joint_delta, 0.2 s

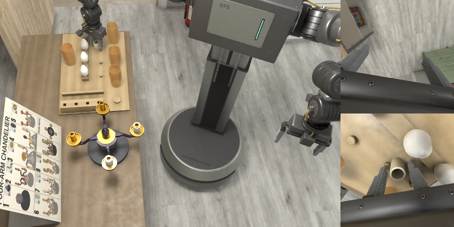R joints 100 122 -140 98 -49 -11 -107, 55 -656 48, 0 0 -100, -15 -99 0, 43. L joints 133 34 -123 105 -75 32 155, 506 291 444, 0 0 -100, 0 100 0, 110. Torso joints 896. Base. Camera 1109 33 1369, -52 -13 -85, -34 94 6

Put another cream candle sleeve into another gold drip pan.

R499501501501500500500478 B500500500
